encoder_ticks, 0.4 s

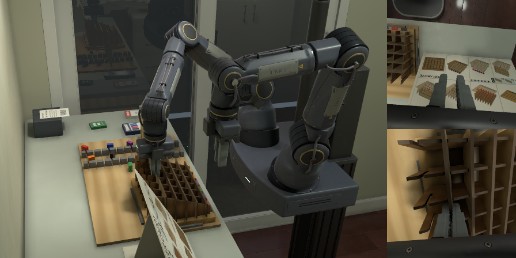R joints -10 56 30 85 -47 65 -31, 482 19 117, 0 0 -100, -100 1 0, 3. L joints -16 3 -21 91 -19 85 -4, 389 332 345, 0 0 -100, 1 100 0, 14. Torso joints 588. Base. Camera 780 1313 987, -27 -84 -47, -96 29 4
1938,2680,2386,3018,1514,2785,1697,3,1868,2082,1813,3084,1830,3012,2006,14,588,0,0,2048

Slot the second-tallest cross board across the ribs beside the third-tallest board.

1939,2685,2383,3018,1511,2780,1698,18,1868,2082,1813,3083,1830,3012,2006,14,588,0,0,2048
